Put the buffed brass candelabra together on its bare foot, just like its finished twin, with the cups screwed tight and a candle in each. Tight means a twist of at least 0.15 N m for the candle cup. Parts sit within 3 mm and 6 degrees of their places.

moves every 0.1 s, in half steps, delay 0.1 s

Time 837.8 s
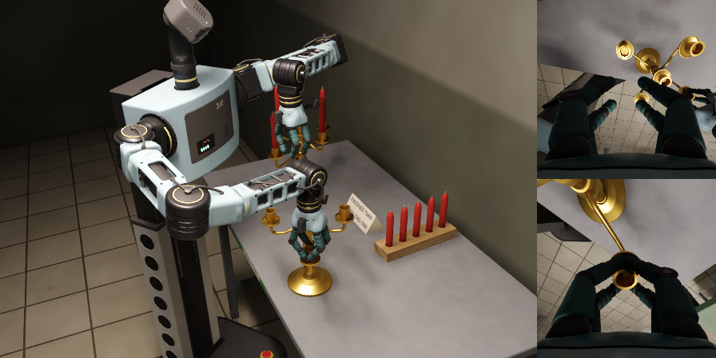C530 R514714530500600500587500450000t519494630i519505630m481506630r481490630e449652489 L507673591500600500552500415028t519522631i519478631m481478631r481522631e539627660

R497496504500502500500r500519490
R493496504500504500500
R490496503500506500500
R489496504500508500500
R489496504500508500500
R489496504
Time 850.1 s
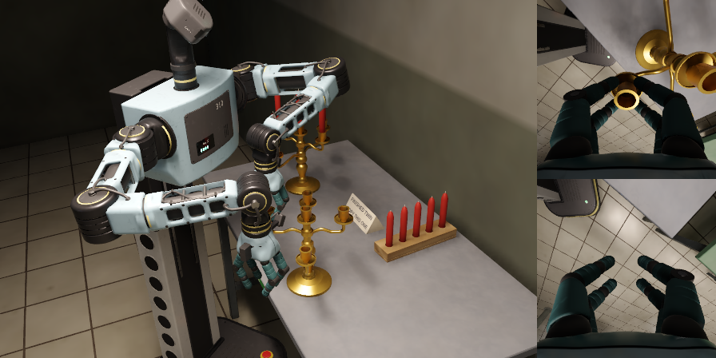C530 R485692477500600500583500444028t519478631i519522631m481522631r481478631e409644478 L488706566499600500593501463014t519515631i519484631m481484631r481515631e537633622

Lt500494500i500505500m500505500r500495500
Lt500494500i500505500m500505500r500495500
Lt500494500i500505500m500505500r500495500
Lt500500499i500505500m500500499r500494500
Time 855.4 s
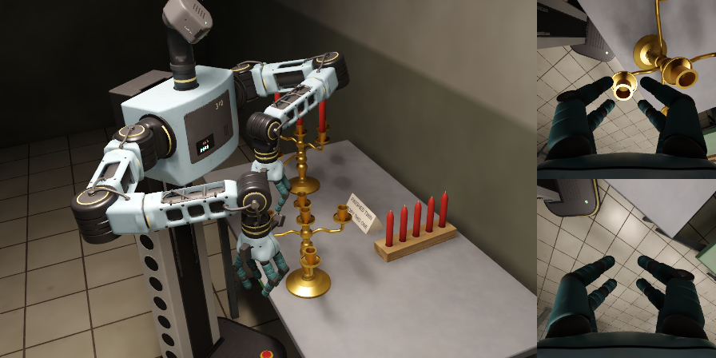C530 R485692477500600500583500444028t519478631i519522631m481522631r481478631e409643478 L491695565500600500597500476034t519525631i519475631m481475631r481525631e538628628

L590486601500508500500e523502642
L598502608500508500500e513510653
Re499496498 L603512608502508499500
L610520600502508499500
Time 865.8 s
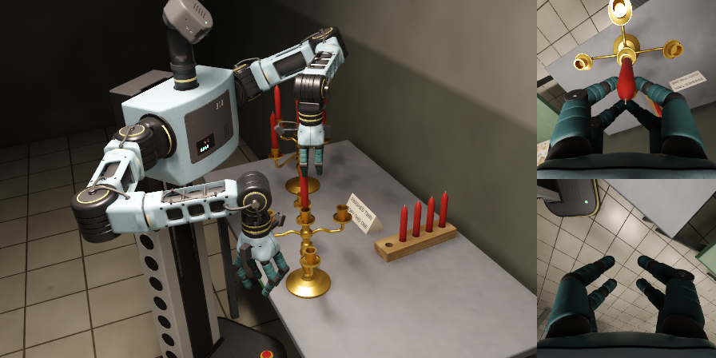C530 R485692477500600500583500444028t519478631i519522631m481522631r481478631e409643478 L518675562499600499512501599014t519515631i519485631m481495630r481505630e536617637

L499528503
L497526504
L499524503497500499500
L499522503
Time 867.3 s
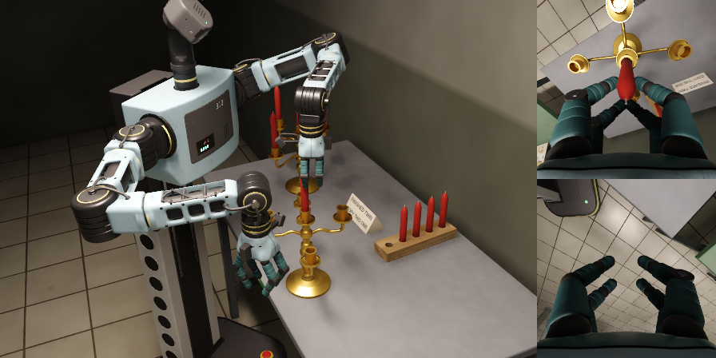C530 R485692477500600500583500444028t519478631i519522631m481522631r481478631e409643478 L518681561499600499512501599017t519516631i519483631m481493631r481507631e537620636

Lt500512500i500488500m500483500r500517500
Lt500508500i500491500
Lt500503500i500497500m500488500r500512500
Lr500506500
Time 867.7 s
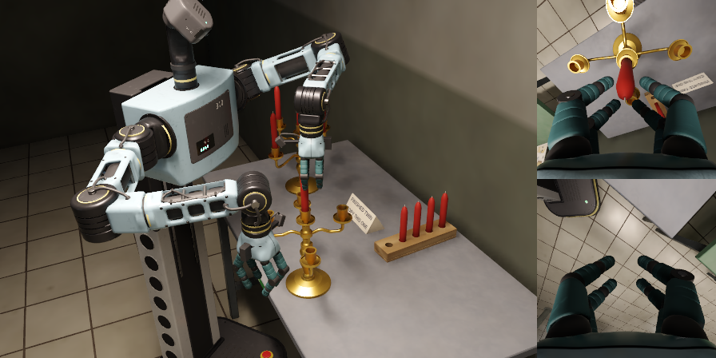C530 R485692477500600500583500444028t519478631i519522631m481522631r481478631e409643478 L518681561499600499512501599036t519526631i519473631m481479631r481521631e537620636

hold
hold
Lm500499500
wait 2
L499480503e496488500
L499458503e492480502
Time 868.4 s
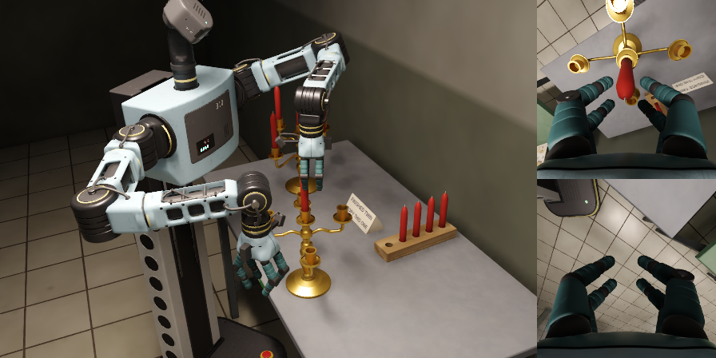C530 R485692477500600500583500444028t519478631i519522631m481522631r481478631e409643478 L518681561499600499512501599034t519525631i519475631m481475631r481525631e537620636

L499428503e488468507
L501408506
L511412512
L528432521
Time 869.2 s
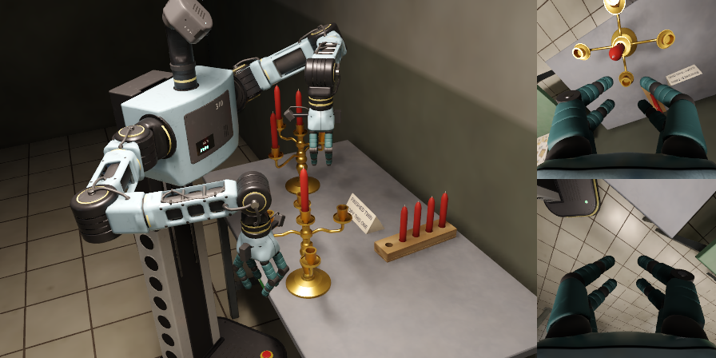C530 R485692477500600500583500444028t519478631i519522631m481522631r481478631e409643478 L529667567499600498512502599034t519525631i519475631m481475631r481525631e537616645

L614566565e515542560
L616570566e513544557
L616572566e510544552
L617574568e507542546
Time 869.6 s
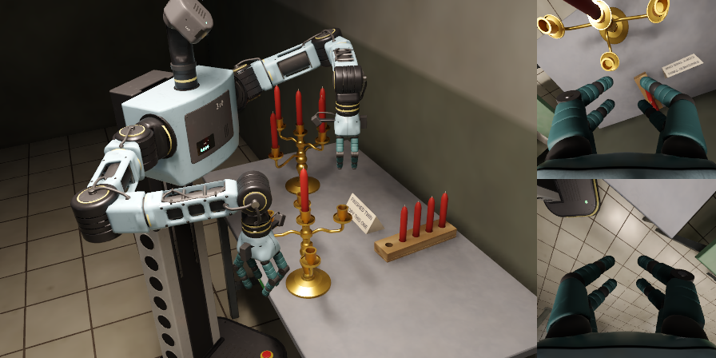C530 R485692477500600500583500444028t519478631i519522631m481522631r481478631e409643478 L547677577499600499511501599034t519525631i519475631m481475631r481525631e539623654

L617574568e505538538
L616576566501498497500
L614578565
L607586562
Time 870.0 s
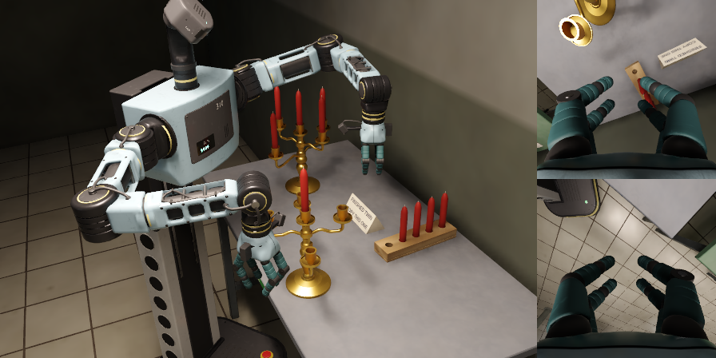C530 R485692477500600500583500444028t519478631i519522631m481522631r481478631e409643478 L564688586499600499511501599034t519525631i519475631m481475631r481525631e540629659

L598598558
L587610550
L568622540501498497500
L549628530e509550479
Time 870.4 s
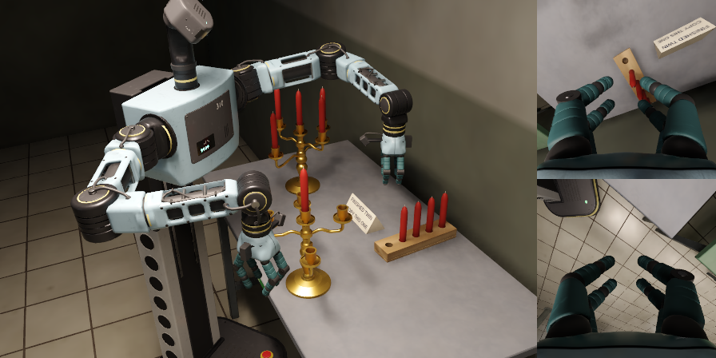C530 R485692478500600500583500444028t519478631i519522631m481522631r481478631e409643478 L579704594499600499510501599034t519525631i519475631m481475631r481525631e541636660

L528614519e506540478
L515590510
L505556504
hold
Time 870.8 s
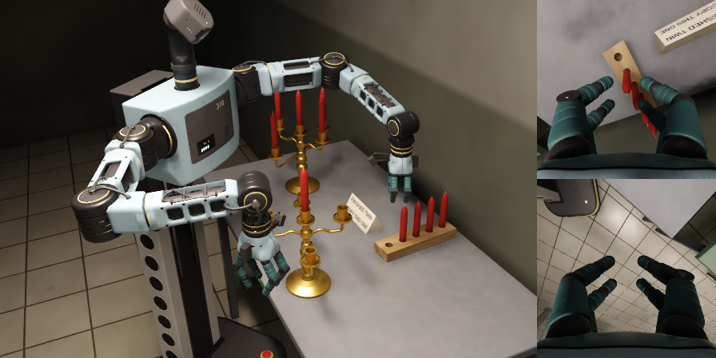C530 R485692477499600500583500444028t519478631i519522631m481522631r481478631e408643478 L583719597499600500510500600034t519525631i519475631m481475631r481525631e542642658

hold
hold
hold
hold
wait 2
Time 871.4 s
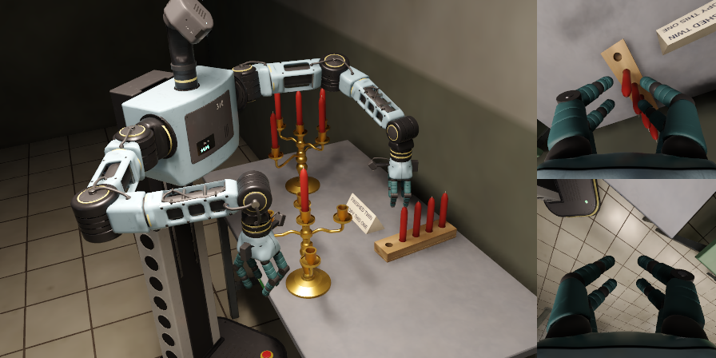C530 R485692477499600500583500444028t519478631i519522631m481522631r481478631e409643478 L583721596500600500510500600034t519525631i519475631m481475631r481525631e542642657

hold
L497498499
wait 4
L498514501
L499528498502502499500
L499546498
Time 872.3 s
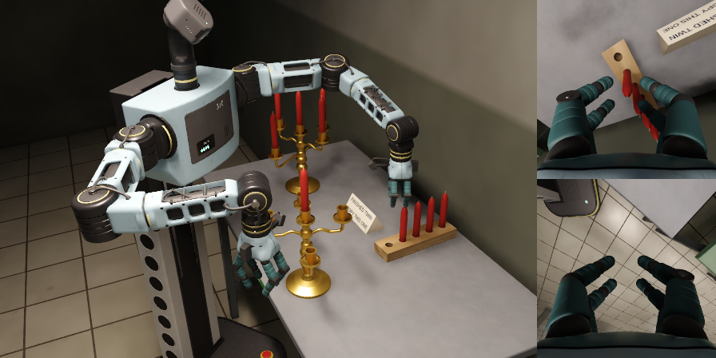C530 R485692477500600500583500444028t519478631i519522631m481522631r481478631e409643478 L583722596500600500510500600034t519525631i519475631m481475631r481525631e542643657

L499554498
L498562501
L499562503
L498556501
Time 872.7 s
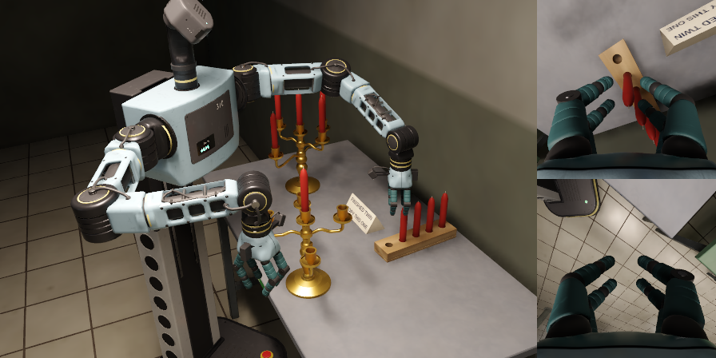C530 R485692477499600500583500444028t519478631i519522631m481522631r481478631e409643478 L583730596500600501511499599034t519525631i519475631m481475631r481525631e542647654

L498544501
L498526501
hold
hold
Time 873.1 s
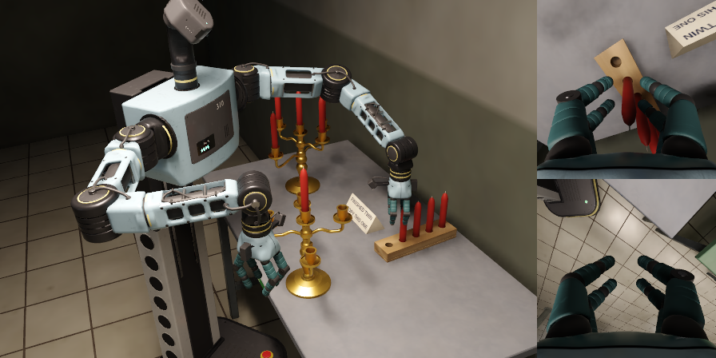C530 R485692477499600500583500444028t519478631i519522631m481522631r481478631e409643478 L583737596500600501510499599034t519525631i519475631m481475631r481525631e542650653

hold
hold
Lt500495500i500505500m500505500r500495500
hold
Lt500495500i500505500m500505500r500495500
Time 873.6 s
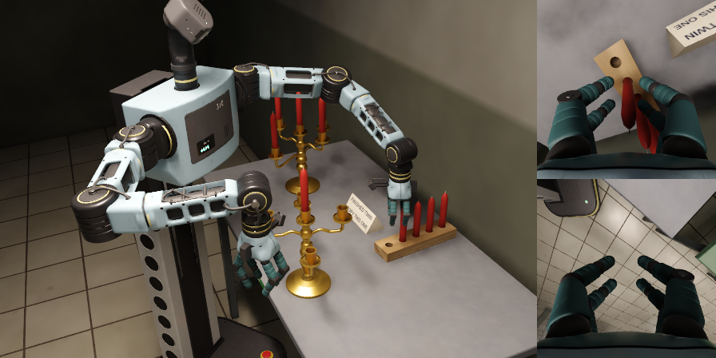C530 R485692477499600500583500444028t519478631i519522631m481522631r481478631e409643478 L583737596500600500511500599027t519521631i519478631m481478631r481522631e542650653

Lt500495500i500505500m500505500r500495500
Lt500495500i500505500m500505500r500495500
Lt500495500i500505500m500505500r500495500
Lt500495500i500505500m500505500r500495500
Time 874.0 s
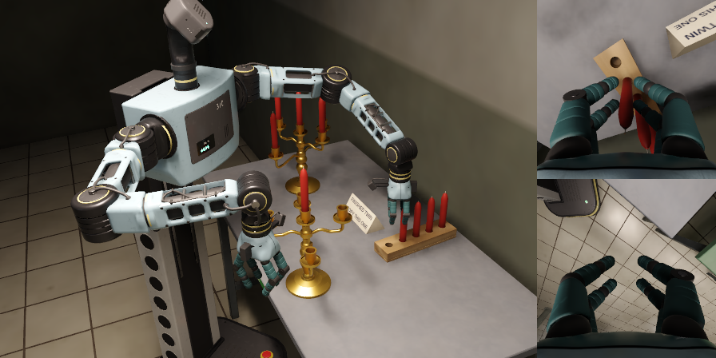C530 R485692477499600500583500444028t519478631i519522631m481522631r481478631e409643478 L583737596500600500511500599015t519515631i519484631m481483631r481517631e542650653

Lt500495500i500505500m500500499r500501500
Lt500495500i500505500m500500499
Lt500495500i500505500r500500499
Lt500495500i500505500
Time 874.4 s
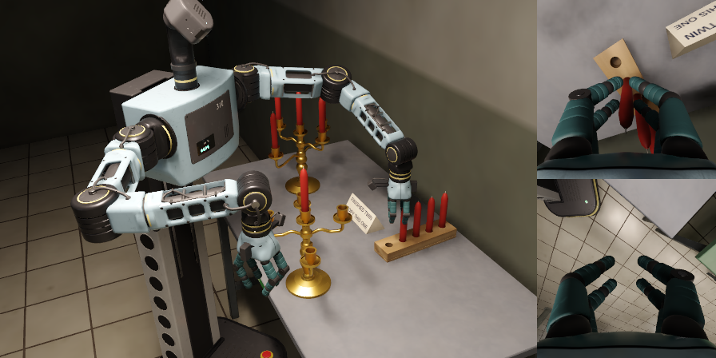C530 R485692477499600500583500444028t519478631i519522631m481522631r481478631e409643478 L583737596500600500511500599003t519509631i519489631m481482631r481518631e542650653

Lt500495500i500505500
Li500505500
Lt500497498i500505497m500506498r500493498
Li500506497m500507498
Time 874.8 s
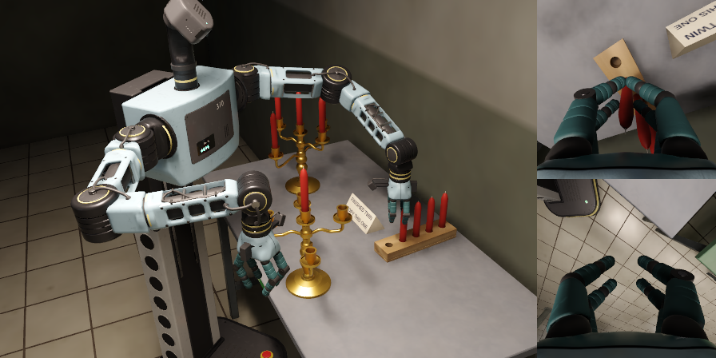C530 R485692477499600500583500444028t519478631i519522631m481522631r481478631e409643478 L583737596500600500511500599000t519506631i519493632m481483631r481517631e542650653

Li500504498m500505499r500495499
L498490501t500498499i500503498
L498472501
L496442500e501472511
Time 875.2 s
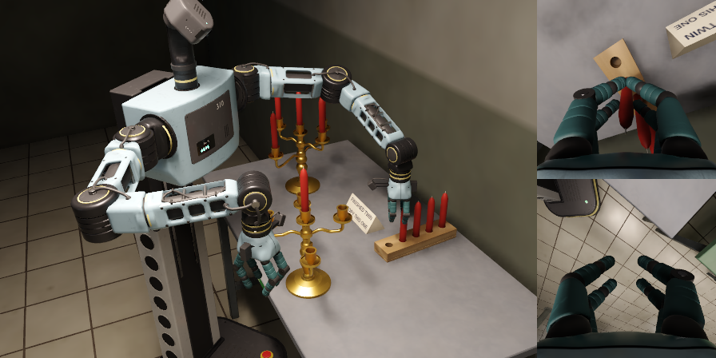C530 R485692477499600500583501444028t519478631i519522631m481522631r481478631e409643478 L583736596500600500511500599000t519506630i519493631m481483631r481517631e542650653

L493408499e501452518
L482382492500502500500
L467368482500504500500
L450366471501508502500
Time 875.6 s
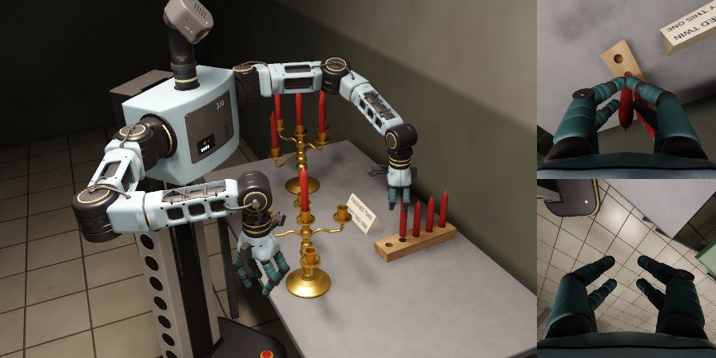C530 R485692478499600500583501444028t519478631i519522631m481522631r481478631e409643478 L581721594501600500511500599000t519506630i519493630m481483631r481517631e542642657

L435370460501508502500
L422378454501510502500
L415384449501510502500e495448487
L411386446501510502500
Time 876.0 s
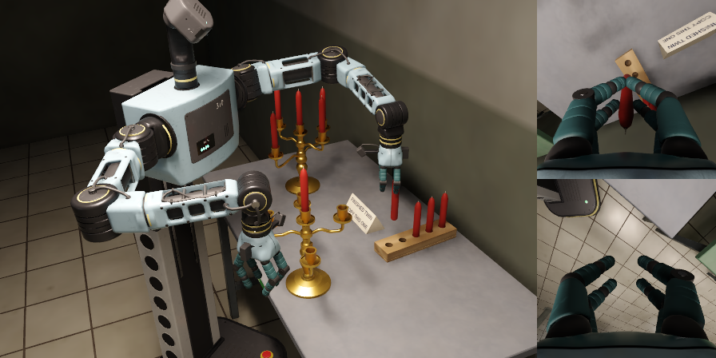C530 R485692477499600500583501444028t519478631i519522631m481522631r481478631e409643478 L571702588501600500516500599000t519506630i519493630m481483631r481517631e541634658

L408388445501510502500
L408388445501510502500
L408390445501510502500
L407390444501510502500
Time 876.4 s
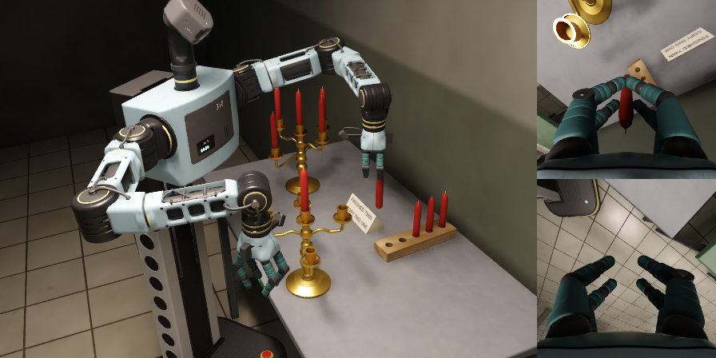C530 R485692477499600500583501444028t519478631i519522631m481522631r481478631e409643478 L557685579501600500521500598000t519506630i519493630m481483631r481517631e540627654

L407390444501508502500e487446448
L406396442499508503500e485448444
L405406443498508501500e482448442
L411434446498508501500
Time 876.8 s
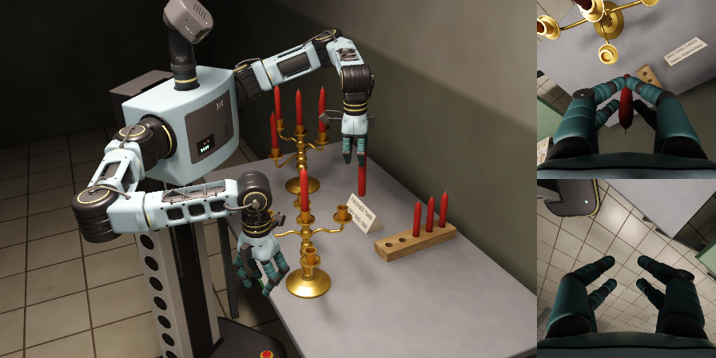C530 R485692477499600500583501444028t519478631i519522631m481522631r481478631e409643478 L544669570501600500525500597000t519506630i519493630m481483631r481517631e538619647

L423472456500508500500
L444508469
L465534483
L482538492
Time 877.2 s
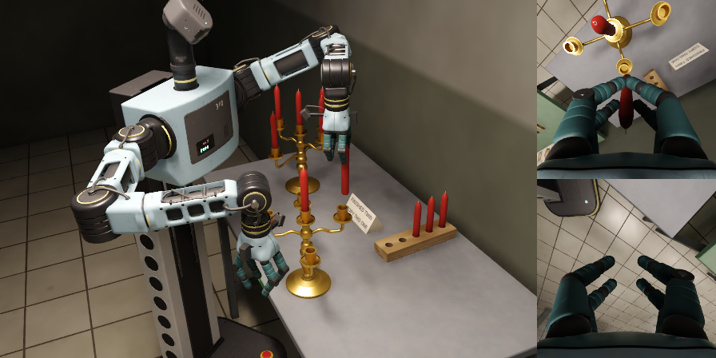C530 R485692477500600500583500444028t519478631i519522631m481522631r481478631e409643478 L534667564501600501528499596000t519506630i519493630m481483631r481517631e537617640

L493530499
hold
hold
hold
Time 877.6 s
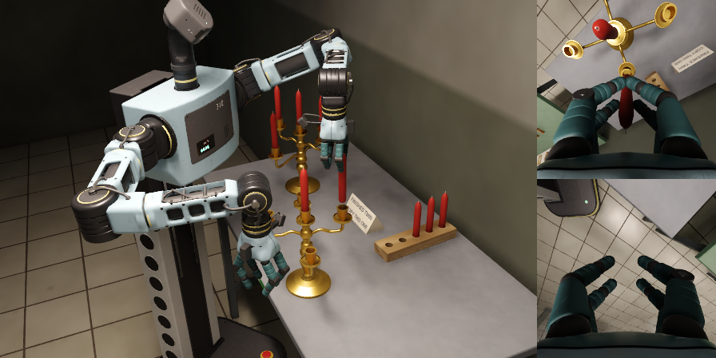C530 R485692477500600500583500444028t519478631i519522631m481522631r481478631e409643478 L533671563501600500529499596000t519506630i519493630m481483631r481517631e537618640

hold
hold
L499498503
hold
hold
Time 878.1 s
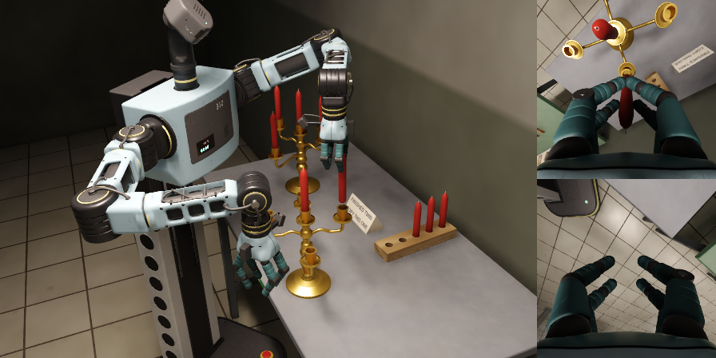C530 R485692477500600500583500444028t519478631i519522631m481522631r481478631e409643478 L533671563500600500529499596000t519506630i519493630m481483631r481517631e537618640

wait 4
L499506507496500502500
L500516509495500503500
L500526509
L499532507
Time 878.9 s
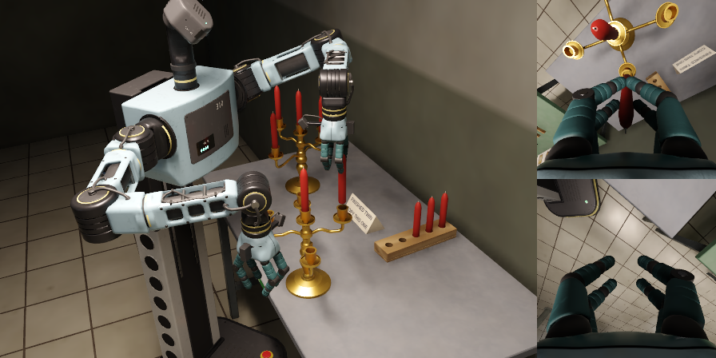C530 R485692477500600500583500444028t519478631i519522631m481522631r481478631e409643478 L533673564500600499529502596000t519506630i519493630m481483631r481517631e538620641

L498532505
L499528503
L499526503
L499524503e502504499
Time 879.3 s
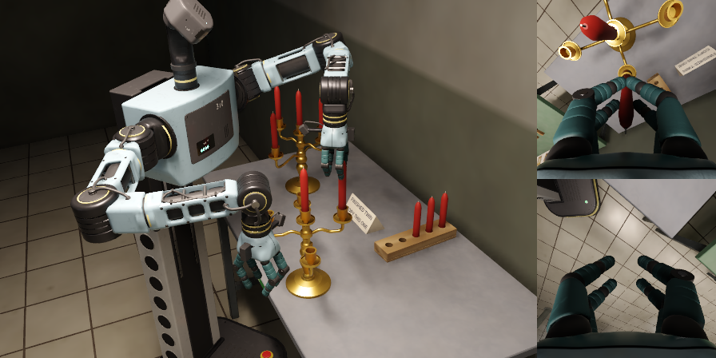C530 R485692477500600500583500444028t519478631i519522631m481522631r481478631e409643478 L533678564499600498529502596000t519506630i519493630m481483631r481517631e539622642

L499524503
L499522503
hold
hold
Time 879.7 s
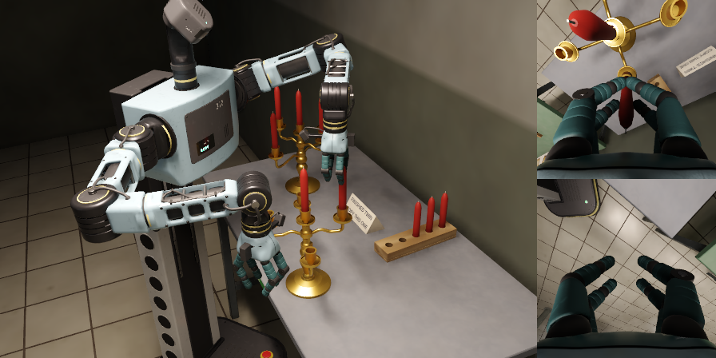C530 R485692477500600500583500444028t519478631i519522631m481522631r481478631e409643478 L533681564499600498529502596000t519506630i519493630m481483631r481517631e539622642

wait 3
Lt500503500i500498500m500501499r500499499
Lt500512501i500489501m500496500r500504500
Lt500518501i500483501m500492500r500508500
Lr500508500
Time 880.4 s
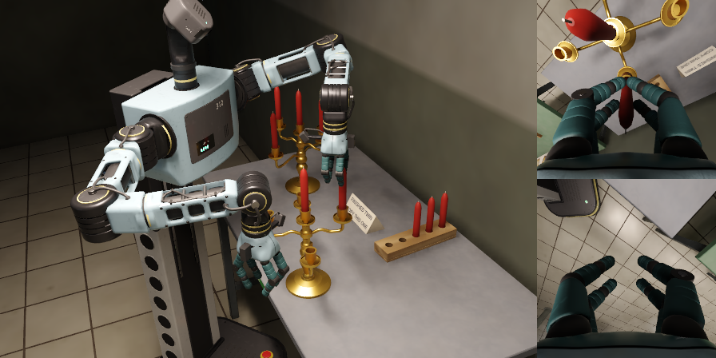C530 R485692477500600500583500444028t519478631i519522631m481522631r481478631e409643478 L533681564499600498529502596010t519513631i519487631m481481631r481519631e539622642

Lt500508500i500491500r500505500
hold
hold
hold
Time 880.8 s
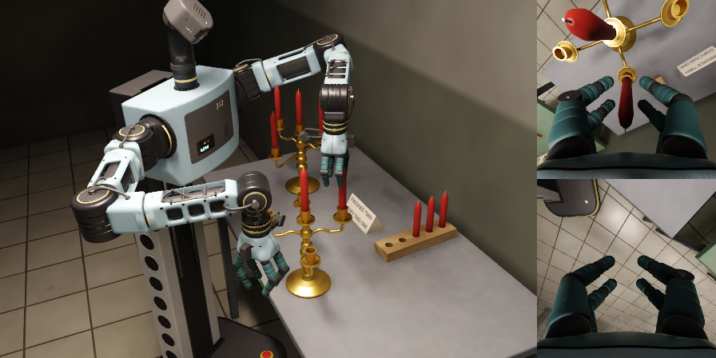C530 R485692477500600500583500444028t519478631i519522631m481522631r481478631e409643478 L533681564499600498529502596033t519525631i519475631m481475631r481525631e539622642

hold
L499480503
L499460503
L499428503
L502406504
L516404509500496500500e487466505
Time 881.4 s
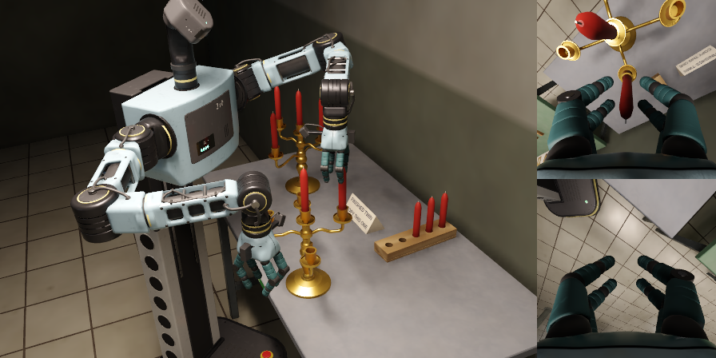C530 R485692477499600500583501444028t519478631i519522631m481522631r481478631e409643478 L533675564499600498529502596033t519525631i519475631m481475631r481525631e538620642

L539414517500490500500
L574436530500480500500
L605456541500472500500
L628474550502466499500
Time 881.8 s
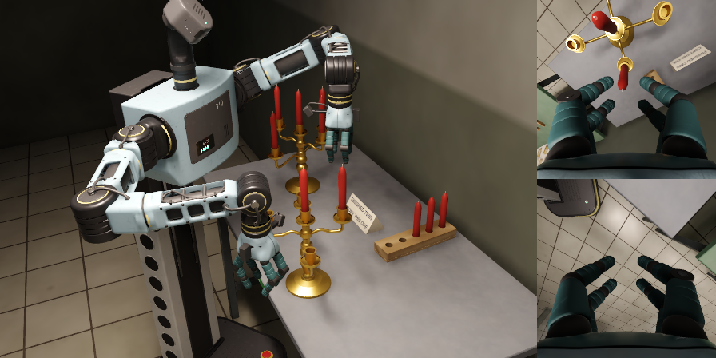C530 R485692477500600500583500444028t519478631i519522631m481522631r481478631e409643478 L540662566499600498523502597033t519525631i519475631m481475631r481525631e537616644

L639488554502462499500e503508519
L642496559501462497500e503508514
L639502563501462497500e505510509
L638504568501462497500e505512504
